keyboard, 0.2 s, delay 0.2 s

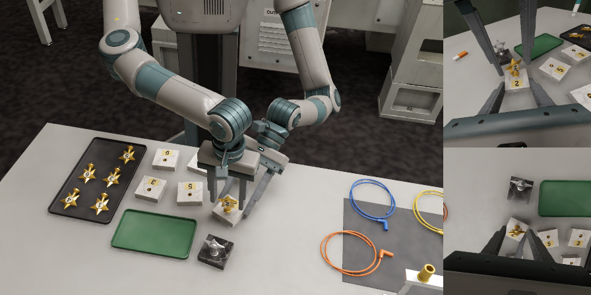R 17 779 589, 0 100 0, -95 0 32, 60. L 37 827 615, -48 62 -62, -79 0 61, 65. Camera 1696, 0 71 70, 100 0 0

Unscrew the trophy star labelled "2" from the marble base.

R> a1 e18 L> x10
